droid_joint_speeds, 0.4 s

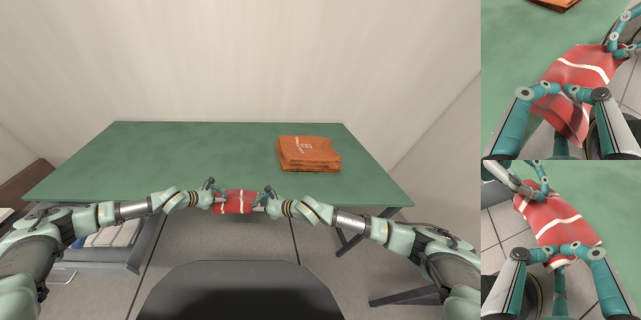R joints 45 46 -77 112 -151 35 -49, 489 -66 857, 46 66 -59, 54 -74 -40, 5, tips 0 -11 143, 9 2 142, -10 3 142. L joints 55 45 -87 103 -141 24 -48, 532 75 858, 46 -67 -58, -55 -73 41, 8, tips 0 12 144, 11 -3 143, -11 -6 144. Torso joints 420. Base. Head 0 42. Camera 110 0 1462, 74 0 -67, 0 -100 0

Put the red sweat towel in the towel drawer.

[0.14, -0.18, -0.03, 0.16, -0.18, 0.51, 0.06, 0.84, 0.000, 0.000, 0.000, 0.000, 0.000, 0.000, 0.000, 0.000, 0.000, 0.21, 0.21, -0.14, 0.19, 0.21, 0.12, -0.13, 0.82, 0.000, 0.000, 0.000, 0.000, 0.000, 0.000, 0.000, 0.000, 0.000, 0.000, 0.000, 0.000, 0.000, 0.00, 0.00]
